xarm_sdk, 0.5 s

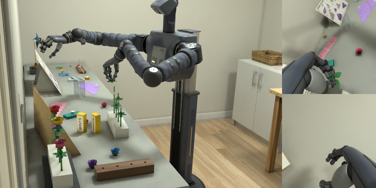R 686 -279 384, 64 -6 -77, 75 28 60, 50, tips 15 14 124, 24 79 126, 6 79 125, -10 40 66, -22 39 60. L 381 -97 242, 0 0 -100, -46 89 0, 6, tips 15 -33 124, 24 -53 125, 7 -55 125, -10 -42 58, -22 -41 53. Base. Camera 1362 1549 732, -56 -77 -29, -81 58 2
right.set_servo_cartesian([685.9, -279.5, 383.5, 141.7, 12.7, 100.6])
right.set_gripper_position(440)
right.move_thumb(15.0, 14.3, 124.2)
right.move_index(23.7, 79.0, 125.6)
right.move_middle(6.1, 79.0, 125.4)
right.move_ring(-10.0, 40.3, 66.1)
right.move_little(-21.5, 39.2, 59.6)
left.set_servo_cartesian([380.5, -96.9, 242.2, -179.9, 0.0, -152.7])
left.set_gripper_position(56)
left.move_thumb(15.4, -32.7, 124.1)
left.move_index(23.9, -53.3, 125.1)
left.move_middle(6.7, -54.9, 125.1)
left.move_ring(-9.7, -42.0, 58.2)
left.move_little(-21.8, -41.3, 52.8)
base.move(0.0, 0.0, 0.0)

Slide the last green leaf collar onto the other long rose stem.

right.set_servo_cartesian([685.9, -279.4, 383.6, 141.7, 12.7, 100.6])
right.set_gripper_position(439)
right.move_thumb(15.1, 14.4, 124.3)
right.move_index(23.7, 79.1, 125.6)
right.move_ring(-10.1, 40.3, 66.2)
right.move_little(-21.2, 39.2, 59.7)
left.set_servo_cartesian([405.9, -27.2, 266.8, -180.0, -0.2, -150.7])
left.set_gripper_position(0)
left.move_thumb(15.8, -38.8, 122.6)
left.move_index(23.5, -51.1, 124.3)
left.move_middle(6.4, -51.1, 123.3)
left.move_ring(-9.7, -42.1, 58.0)
left.move_little(-21.5, -41.4, 52.9)
